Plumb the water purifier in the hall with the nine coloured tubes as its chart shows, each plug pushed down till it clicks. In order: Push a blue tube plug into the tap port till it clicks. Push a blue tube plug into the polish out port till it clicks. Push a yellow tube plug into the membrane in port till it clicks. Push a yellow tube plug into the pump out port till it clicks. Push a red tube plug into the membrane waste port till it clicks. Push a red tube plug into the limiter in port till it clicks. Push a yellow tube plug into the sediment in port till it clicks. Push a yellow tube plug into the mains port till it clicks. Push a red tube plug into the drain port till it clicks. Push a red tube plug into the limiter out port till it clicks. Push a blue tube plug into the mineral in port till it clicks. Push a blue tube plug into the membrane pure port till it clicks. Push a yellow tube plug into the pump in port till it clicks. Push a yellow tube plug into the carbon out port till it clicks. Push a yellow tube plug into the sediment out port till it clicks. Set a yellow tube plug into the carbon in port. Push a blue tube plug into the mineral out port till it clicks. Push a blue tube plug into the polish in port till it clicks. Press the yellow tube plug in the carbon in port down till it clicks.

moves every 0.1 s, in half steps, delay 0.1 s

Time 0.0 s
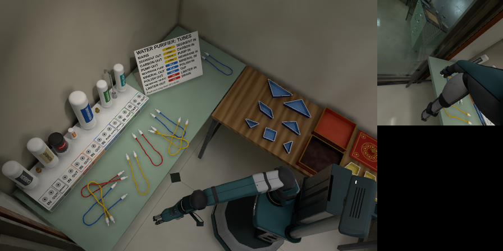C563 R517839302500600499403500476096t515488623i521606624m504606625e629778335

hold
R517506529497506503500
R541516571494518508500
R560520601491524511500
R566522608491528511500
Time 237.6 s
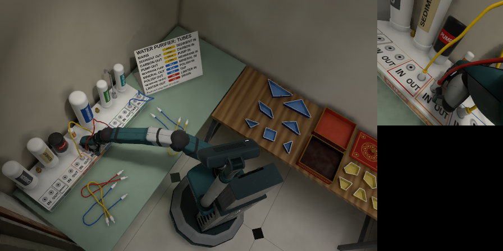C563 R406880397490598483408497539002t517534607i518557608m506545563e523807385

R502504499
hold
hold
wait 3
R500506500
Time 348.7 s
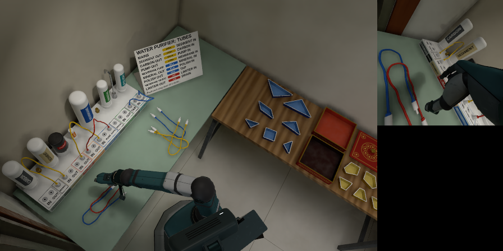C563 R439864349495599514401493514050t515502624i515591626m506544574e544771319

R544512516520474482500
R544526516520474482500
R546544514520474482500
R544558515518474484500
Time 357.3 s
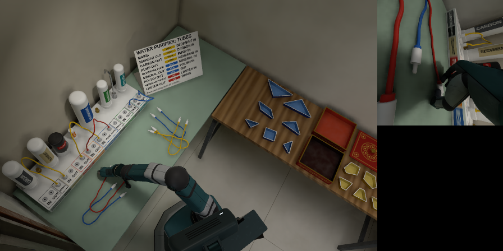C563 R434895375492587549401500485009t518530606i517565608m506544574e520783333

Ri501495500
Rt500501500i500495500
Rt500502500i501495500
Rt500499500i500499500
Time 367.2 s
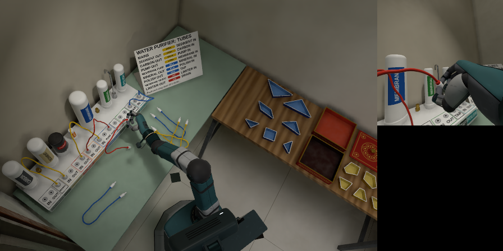C563 R456843427416544531505449586000t518535605i519558607m506534582e541775339

R485570515443508496500
R468576526453508497500
R450576537465506500500
R434568546477504500500
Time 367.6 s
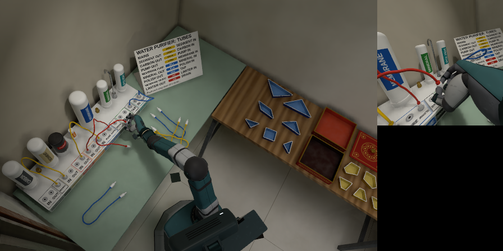C563 R452858430418555515509488599000t518535605i519558607m506534582e537778343

R427556550487500499500
R434548544
R452540535500498500500
R476522519m500499505
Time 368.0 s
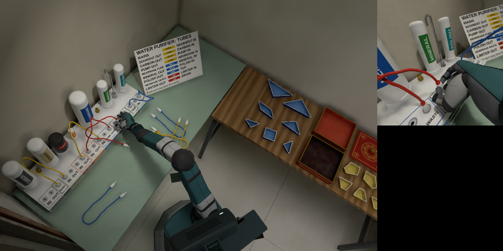C563 R436873440418556508510500599000t518535605i519558607m506534582e523792357

R494506508502500501500m500500506
R501498502m499501506
Rm499502508
Rm499503508
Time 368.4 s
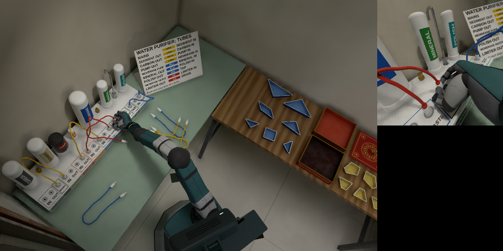C563 R434875442418556508510500600000t518535606i519558608m505532585e523793358

Rm500504509
hold
hold
hold
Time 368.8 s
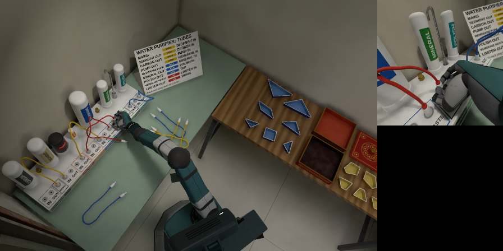C563 R434875442418556508510500600000t518535606i519559608m505532587e523793358

hold
hold
R498506499
R495512497500498500500
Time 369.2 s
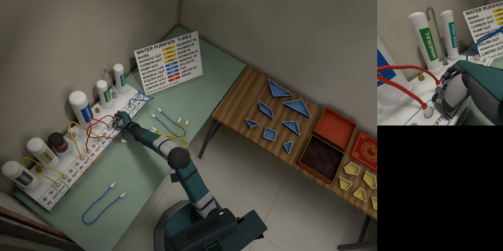C563 R434875442417556508510499600000t518535606i519559608m505532587e522793358

R495510497
R498506499
hold
hold
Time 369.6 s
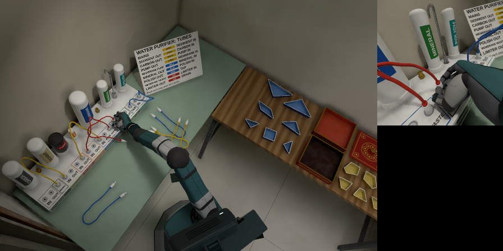C563 R433877442418556508509499600000t518535606i519559608m505532587e522794358

hold
R499500498
hold
hold
hold
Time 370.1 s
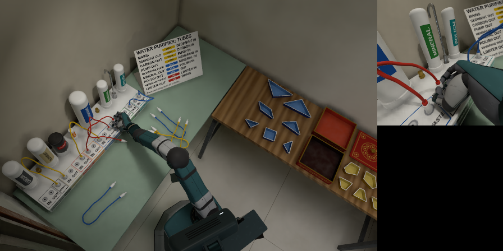C563 R433877441417556508509499600000t518535606i519559608m505532587e522794358

R496500501
R492500502
R494502502
hold
R502504499
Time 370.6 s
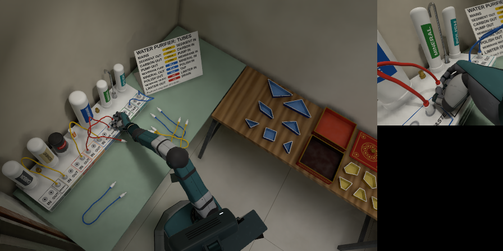C563 R432877442417556508509499600000t518535606i519559608m505532587e521795359

hold
R500504500
R500504500
R502506499
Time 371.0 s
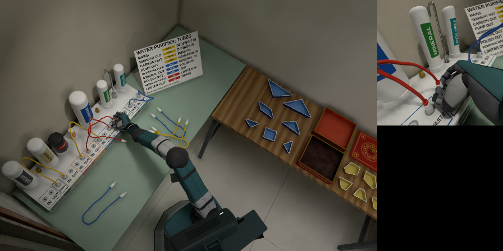C563 R432877442417556508509499600000t518535606i519559608m505532587e521795359

hold
R500506500
hold
hold
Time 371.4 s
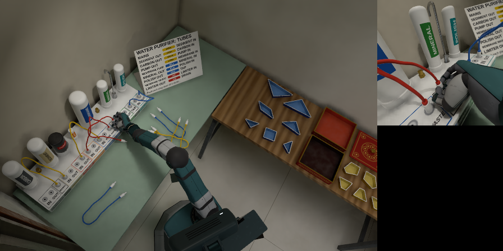C563 R432878442417556508509499600000t518535606i519559608m505532588e521795359

hold
hold
hold
R502506499503498497500
